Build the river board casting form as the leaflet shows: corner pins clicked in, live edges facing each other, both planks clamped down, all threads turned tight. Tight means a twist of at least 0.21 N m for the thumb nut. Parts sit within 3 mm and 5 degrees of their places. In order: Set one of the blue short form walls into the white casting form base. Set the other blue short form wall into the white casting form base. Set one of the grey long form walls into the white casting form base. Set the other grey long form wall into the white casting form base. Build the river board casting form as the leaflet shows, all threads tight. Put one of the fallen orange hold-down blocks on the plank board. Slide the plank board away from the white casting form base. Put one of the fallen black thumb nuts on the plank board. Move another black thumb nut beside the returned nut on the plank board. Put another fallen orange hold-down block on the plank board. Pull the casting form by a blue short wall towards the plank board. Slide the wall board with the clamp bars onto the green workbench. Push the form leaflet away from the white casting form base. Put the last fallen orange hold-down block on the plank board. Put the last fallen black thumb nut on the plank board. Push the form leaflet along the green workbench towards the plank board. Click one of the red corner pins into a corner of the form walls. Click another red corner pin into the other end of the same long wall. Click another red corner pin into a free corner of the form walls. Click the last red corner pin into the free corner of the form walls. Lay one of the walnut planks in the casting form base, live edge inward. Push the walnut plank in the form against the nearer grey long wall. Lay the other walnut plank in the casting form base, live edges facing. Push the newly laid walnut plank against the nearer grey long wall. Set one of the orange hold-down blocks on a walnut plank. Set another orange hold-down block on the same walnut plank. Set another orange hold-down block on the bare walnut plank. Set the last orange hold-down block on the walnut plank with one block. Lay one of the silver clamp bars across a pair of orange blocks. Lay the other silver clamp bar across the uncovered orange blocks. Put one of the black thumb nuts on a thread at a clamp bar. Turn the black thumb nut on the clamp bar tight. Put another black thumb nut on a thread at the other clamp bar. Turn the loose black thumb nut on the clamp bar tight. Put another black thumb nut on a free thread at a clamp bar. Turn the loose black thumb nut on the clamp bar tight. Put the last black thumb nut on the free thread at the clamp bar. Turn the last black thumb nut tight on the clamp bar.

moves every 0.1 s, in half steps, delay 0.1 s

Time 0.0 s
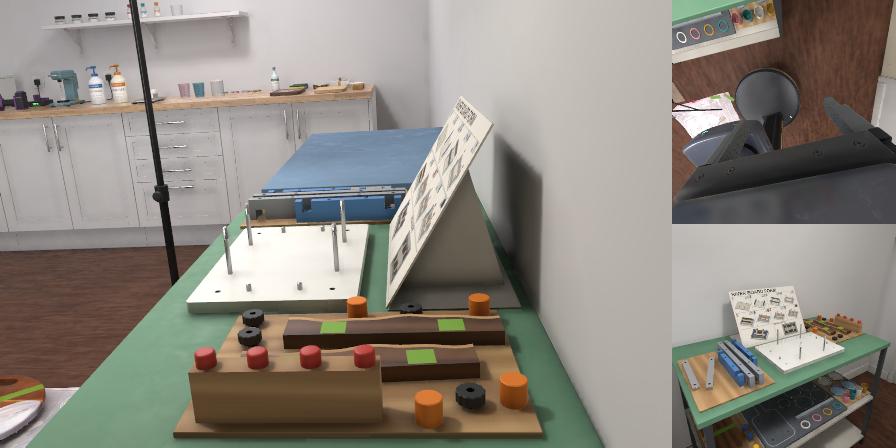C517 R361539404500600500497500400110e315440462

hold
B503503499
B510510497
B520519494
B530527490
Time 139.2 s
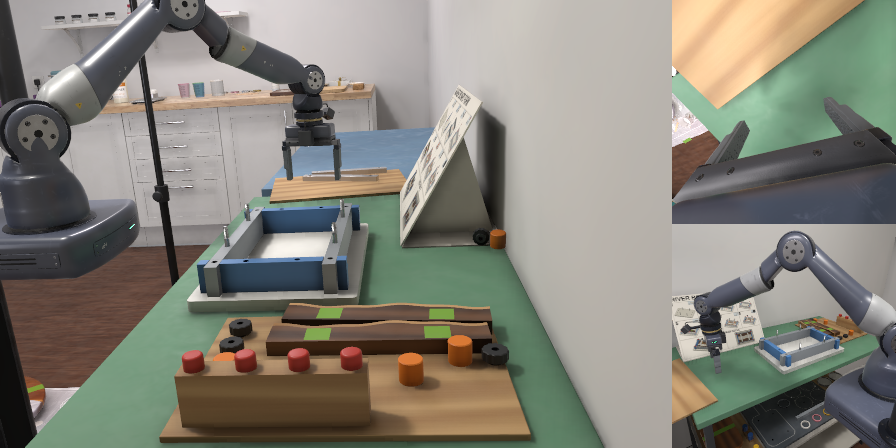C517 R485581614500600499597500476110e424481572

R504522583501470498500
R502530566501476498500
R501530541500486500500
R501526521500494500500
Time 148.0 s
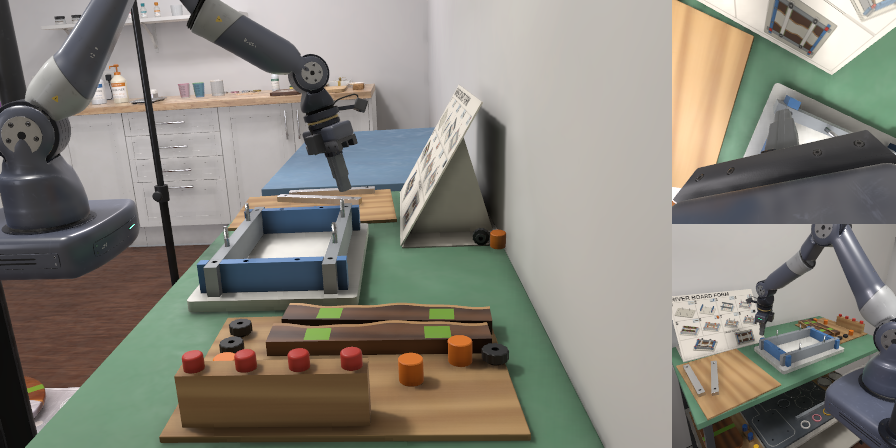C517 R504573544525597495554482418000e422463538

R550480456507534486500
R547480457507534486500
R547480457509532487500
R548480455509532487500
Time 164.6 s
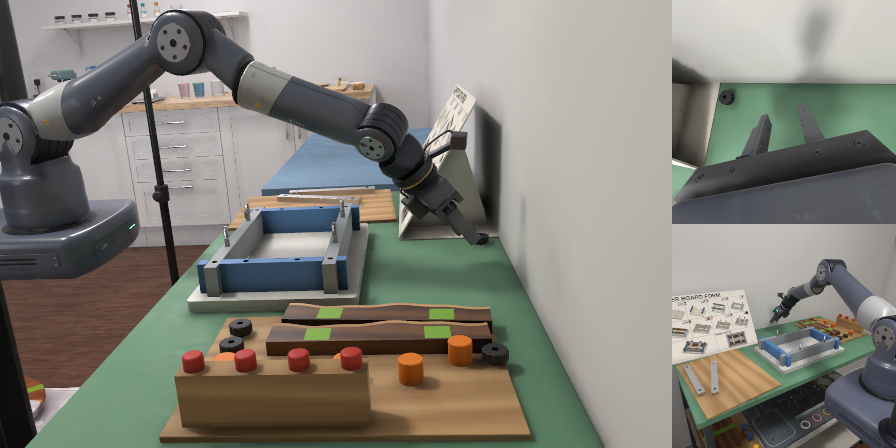C517 R552583490560578517525502403040e443498503

R528510585502466488500
R528514585501472489500
R526518579500480491500
R525518574501486494500
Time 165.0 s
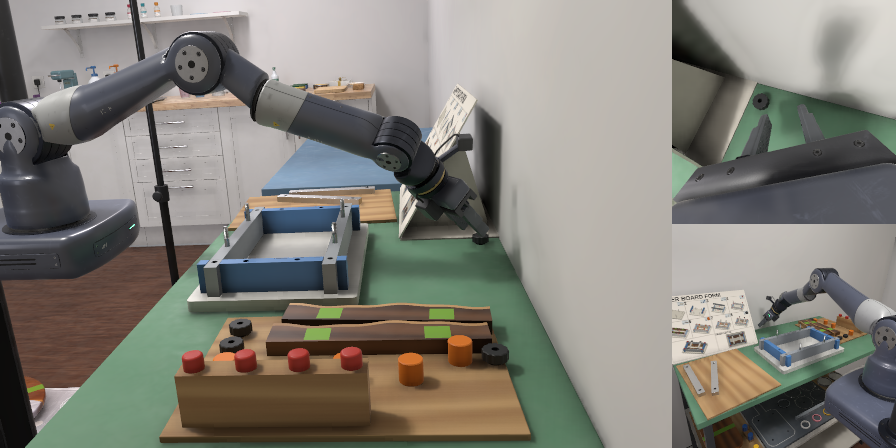C517 R559586509560573532547500412040e447506507

R521514558502492496500
R515510541501494498500
R506506523
R500504513
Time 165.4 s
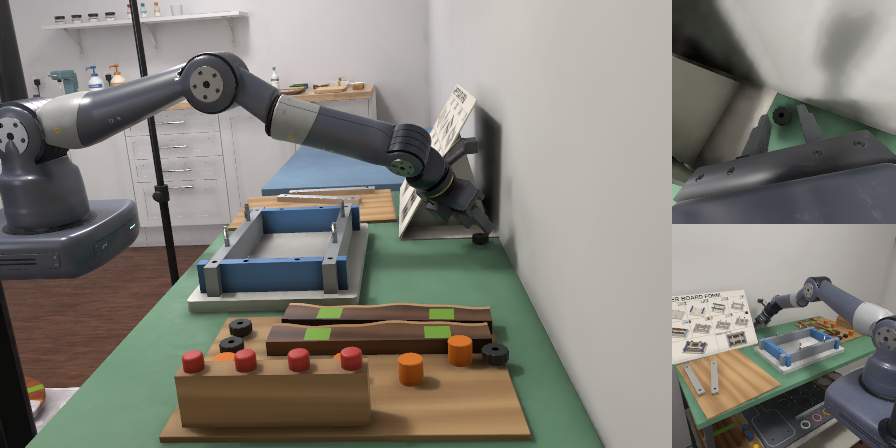C517 R563590520559572537552500415040e450514513

hold
R496498503
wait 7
R497504505
R502512510
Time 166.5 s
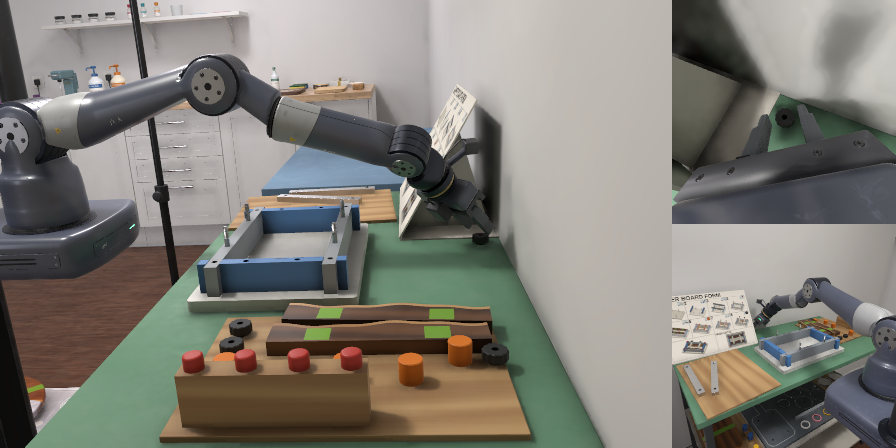C517 R564590521559572537552500415040e450515513

R502518510
R501520507
R498516504
R499512502
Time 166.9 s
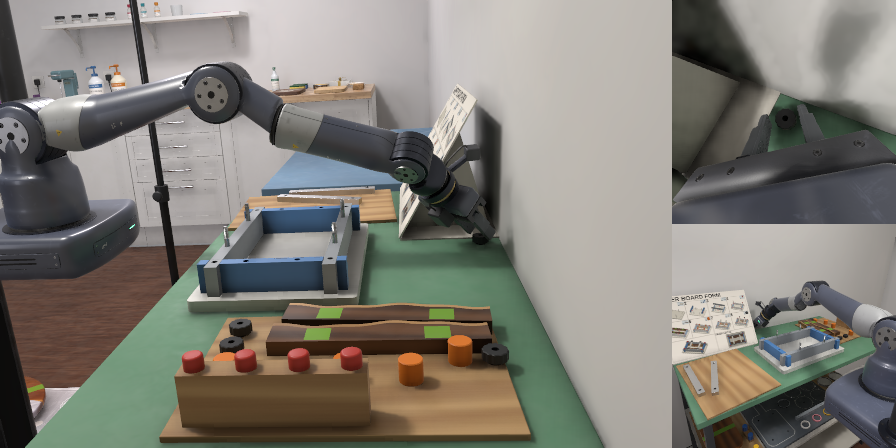C517 R565593522559572537552500415040e451519514

R497508501
R496504503
hold
hold
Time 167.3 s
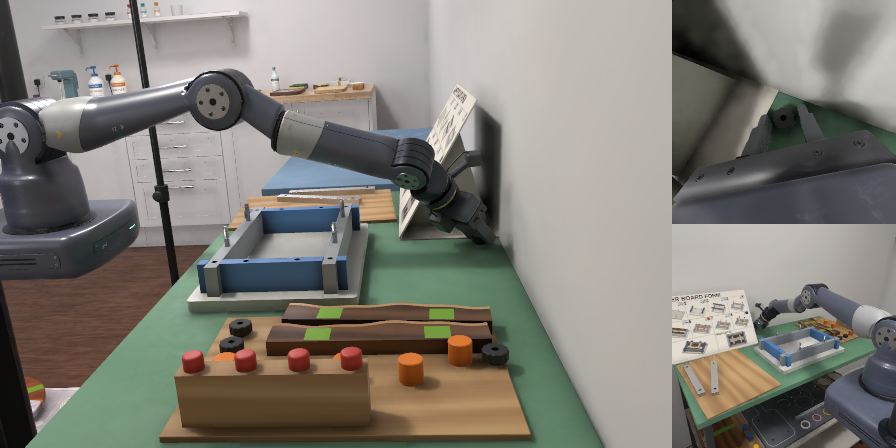C517 R565596522559572537552500415040e451521514

hold
R495500502501500498460
hold
R496498503500500500500
hold
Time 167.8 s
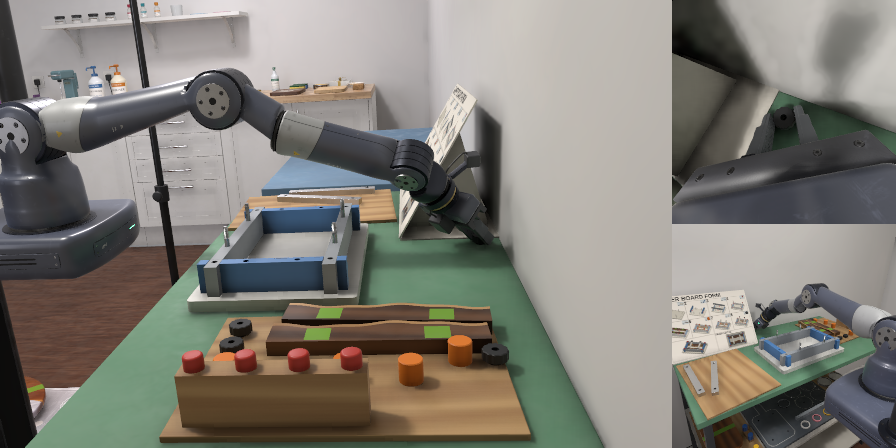C517 R565596522560571537552500415030e451521514

hold
hold
R492492498
R488482494
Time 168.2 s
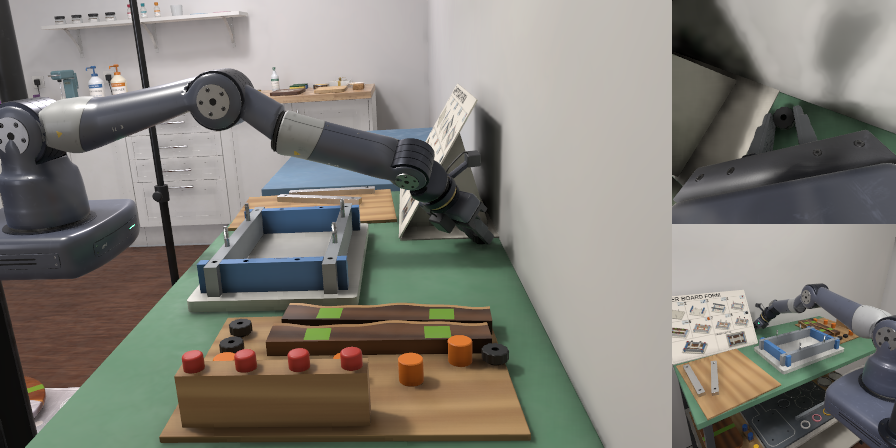C517 R565596522560571537553500415029e451521514

R481470481
R473464466499504502500
R466460444499508502500
R460466425498512504500
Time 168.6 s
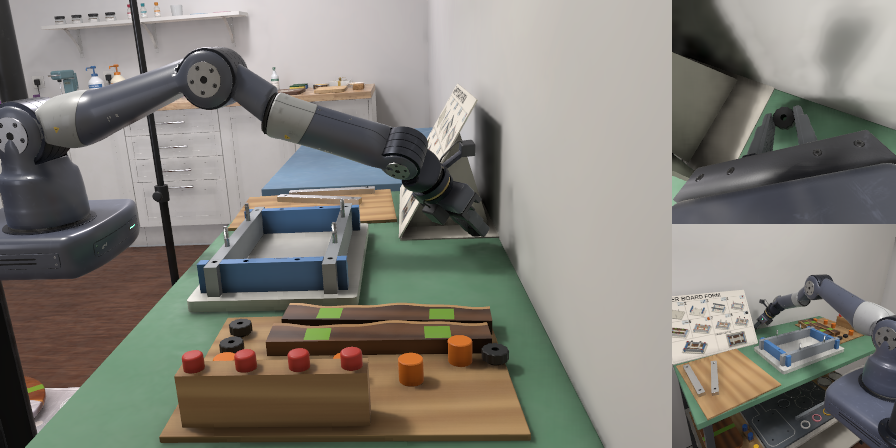C517 R561589516560572535551500414029e450512512

R457470410498514504500
R456470403498516504500
R457470405498516504500
R457470405498516504500
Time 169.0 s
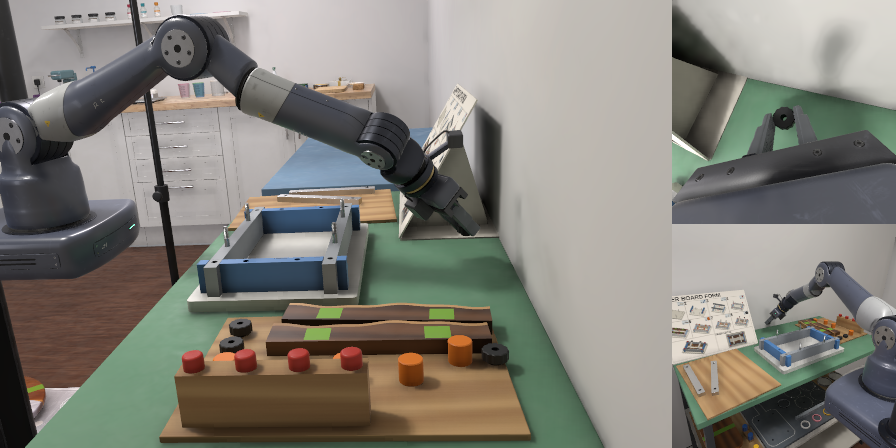C517 R552582495562573528541500409029e444500504

R454472406498516504500
R451474407498516504500
R445478406499518502500
R442482407499518502500
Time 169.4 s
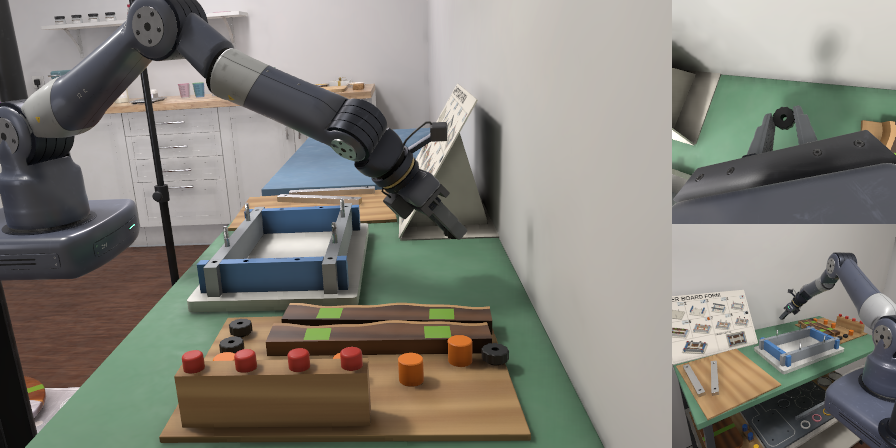C517 R542576474563575520529500404029e437491496

R440488412499518502500
R434492414499520502500
R430498418499520502500
R424502420499520502500
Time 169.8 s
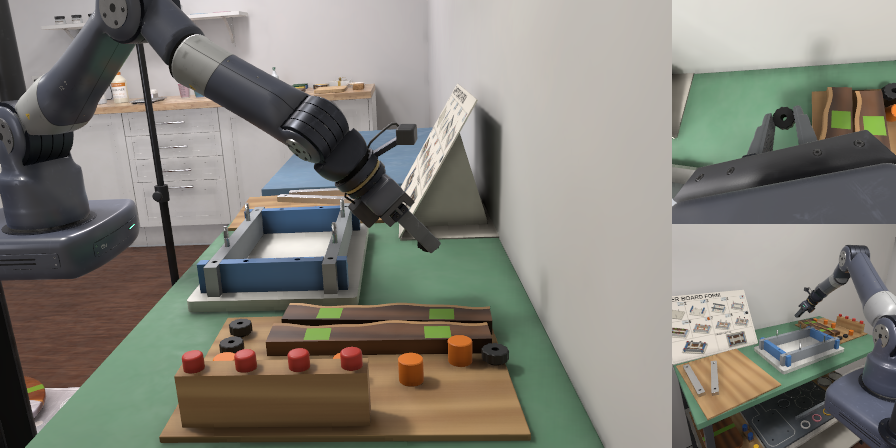C517 R528574454565576510515500401029e429485488

R425506423498520499500
R422506421498520499500
R423506424500520500500
R423506424500520500500
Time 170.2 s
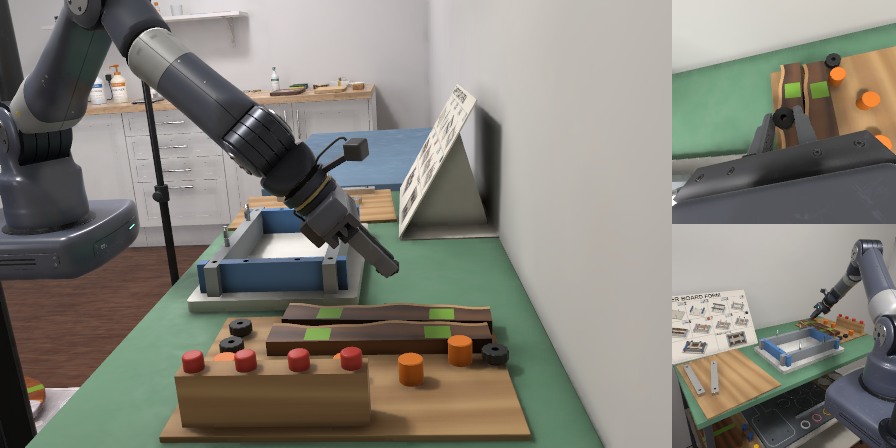C517 R512575436565576500500500400029e421480481

R423508426498520499500
R423508424499520497500
R427512428500520496500
R432518435497518496500
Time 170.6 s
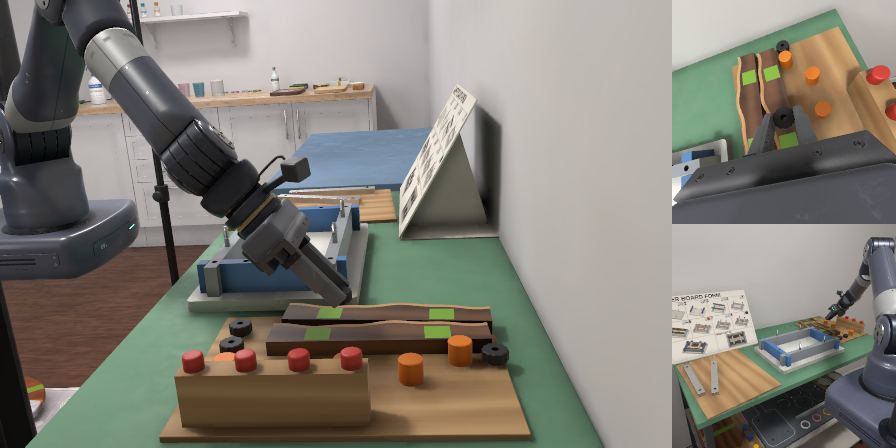C517 R496577419566575490484500401029e413478475

R442528452497514496500
R452542466498512495500
R465542480498508495500
R478532491499506497500
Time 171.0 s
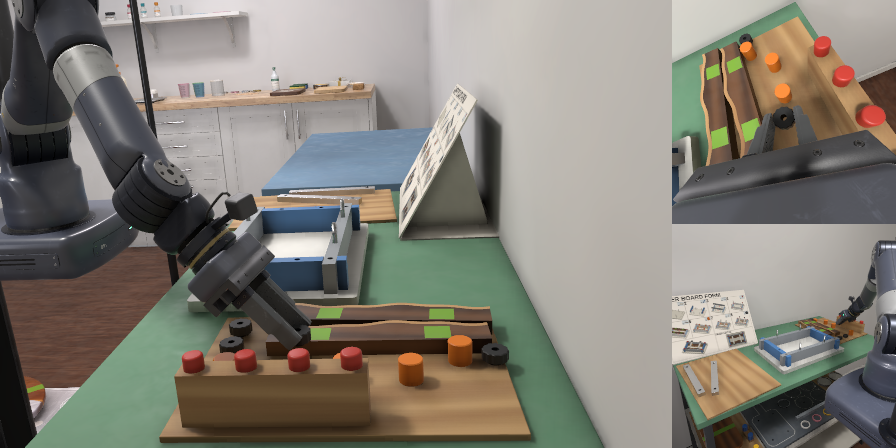C517 R484585409567572482474500403029e408480468

R486518497
R493510501
hold
hold
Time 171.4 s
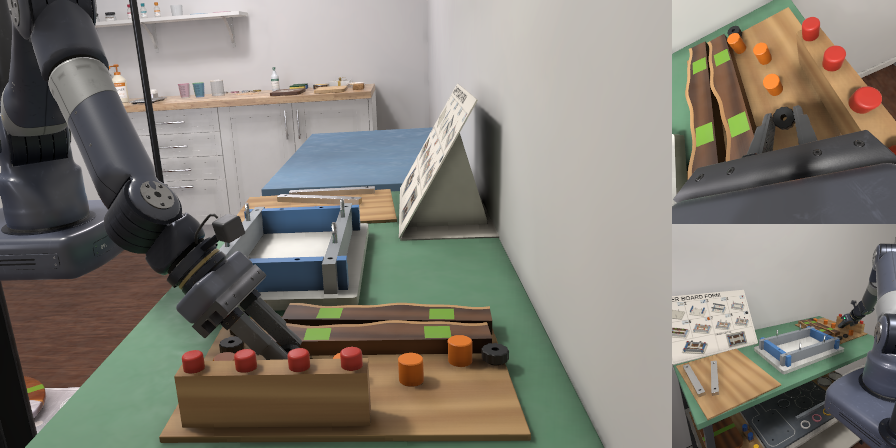C517 R482589408567572481472500404029e408483466

hold
hold
R498498504499500497500
R500498504
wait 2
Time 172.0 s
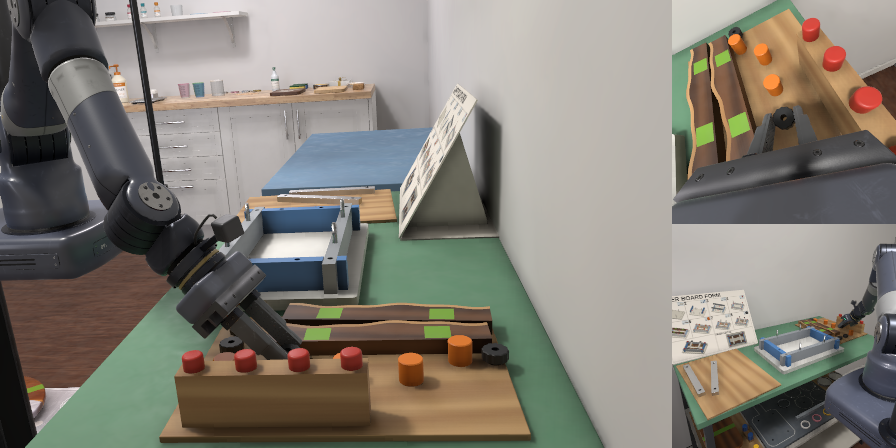C517 R482589408568571481472500404029e408483466

hold
R498506504
R498514504
R498518504
R498518504
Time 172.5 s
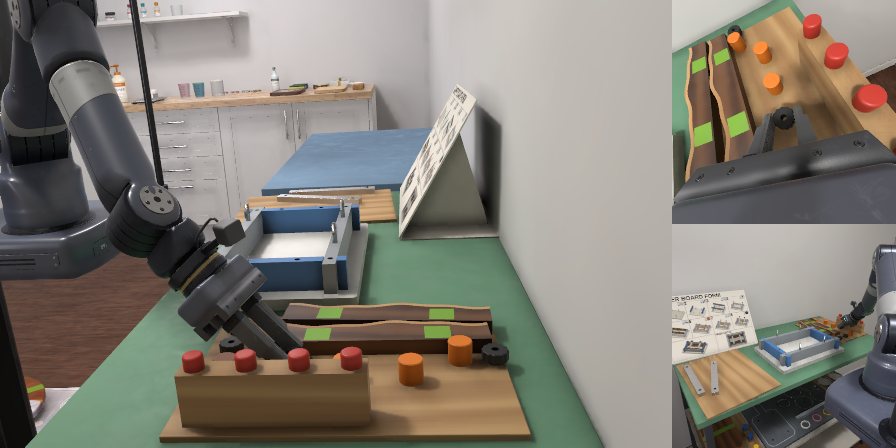C517 R482590408568571481473500404029e408484465

R496516503
R497510501
hold
R498500504
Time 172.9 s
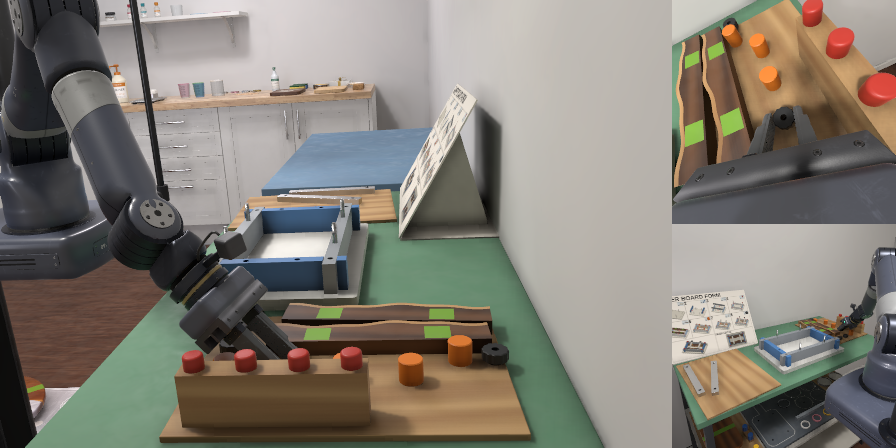C517 R482594408568571481472500404029e409486464

hold
hold
R498500504500500500511
hold
hold
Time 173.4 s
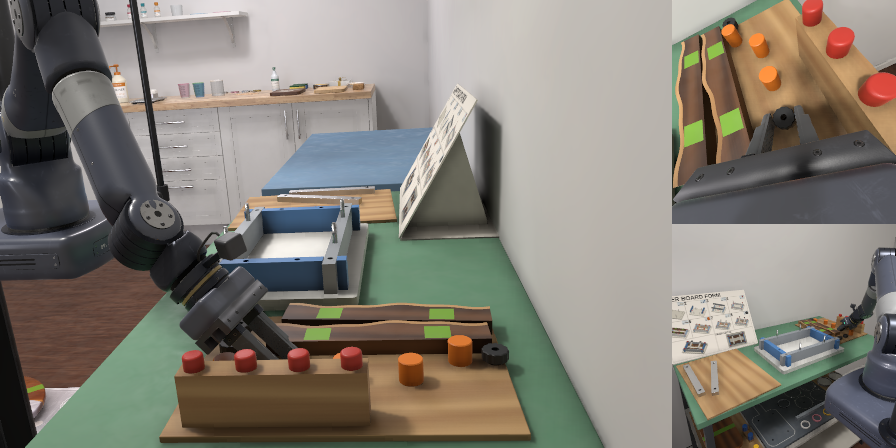C517 R482594408568571481472500404036e409486464

hold
R496492503
R494482503
R492466507499500502500
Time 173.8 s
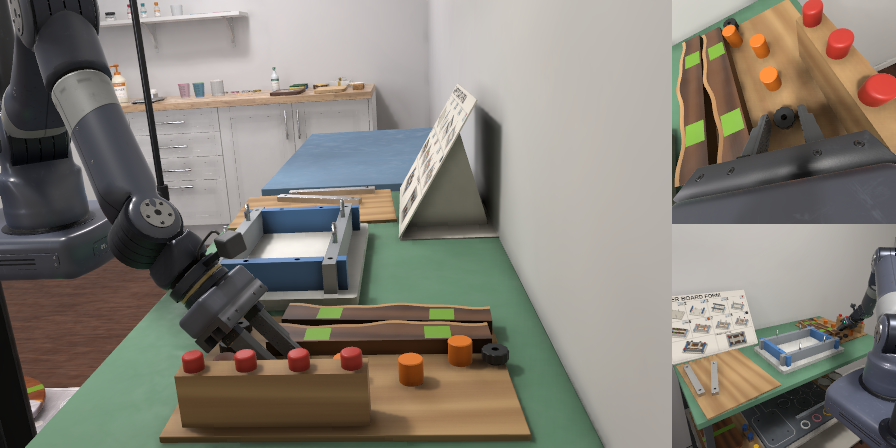C517 R482593408568571481472500404040e409486464

R488450510501500503500
R485444519504502509500
R483446532509504518500
R482450543511506526500
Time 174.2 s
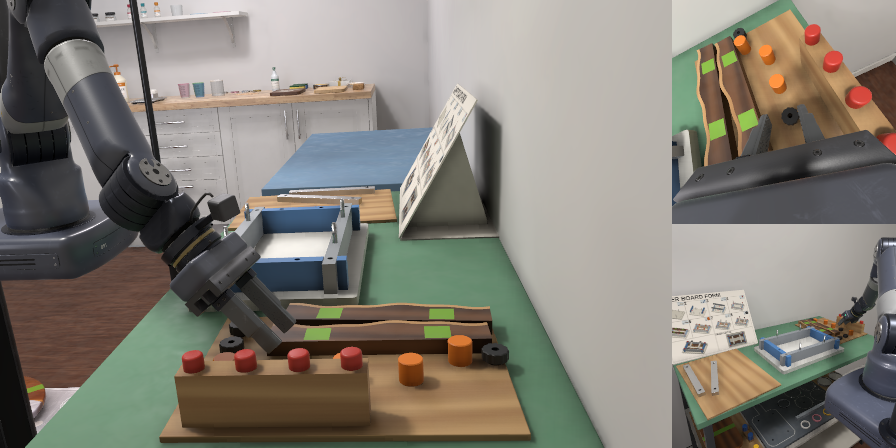C517 R479582411564575481471501404040e406478469

R480454546511508531500
R480458546512508533500
R480458548512508533500
R480460546510508532500
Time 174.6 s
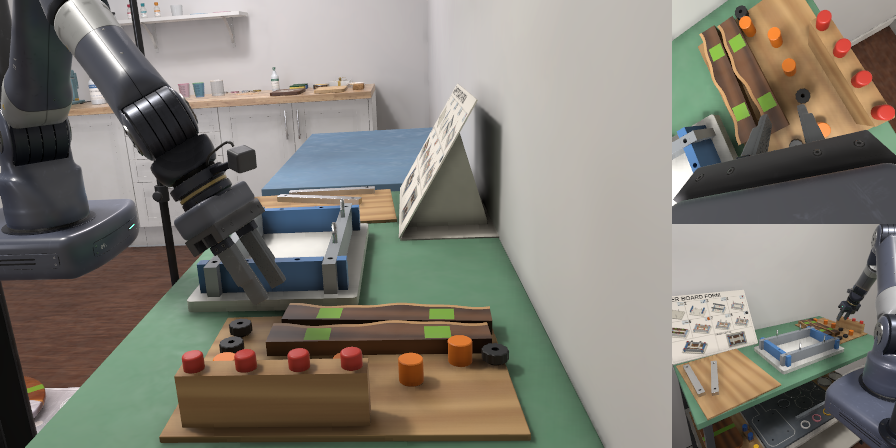C517 R476572420544589486466502406040e405468479

R482462543509508530500
R484470535508508524500
R488480523505506516500
R493488514504502509500
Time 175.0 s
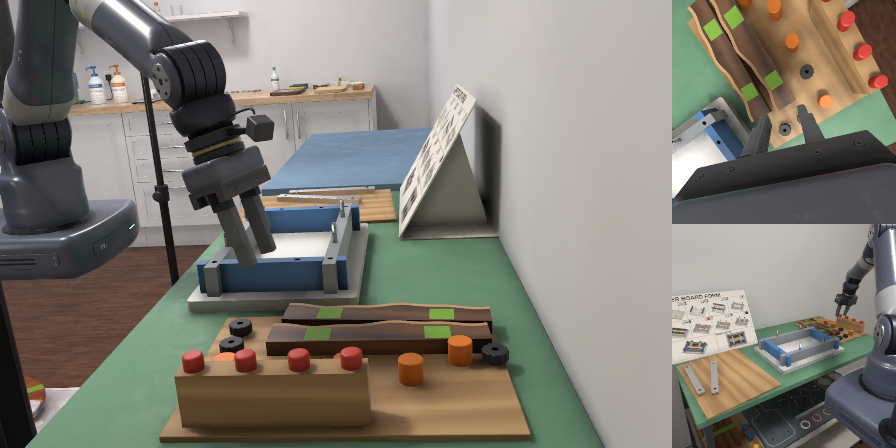C517 R473565428525596489461500408040e405463486

hold
R497498501500500500500
R497500501
hold
